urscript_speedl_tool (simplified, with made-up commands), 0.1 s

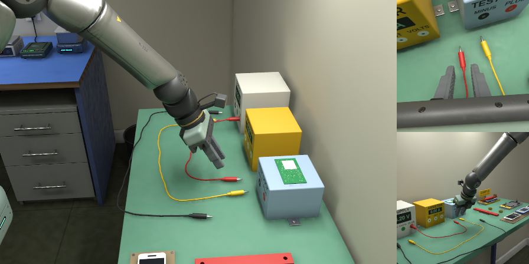R 43 556 753, 50 87 -6, -12 0 -99, 24. Base. Camera 624, -1 53 85, 100 1 0

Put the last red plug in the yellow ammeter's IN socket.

speedl(in_tool([-0.015, -0.001, 0.097, 0.12, 0.00, -0.21]), a=5)
rq_move(199)
set_base([0.000, 0.000, 0.00])
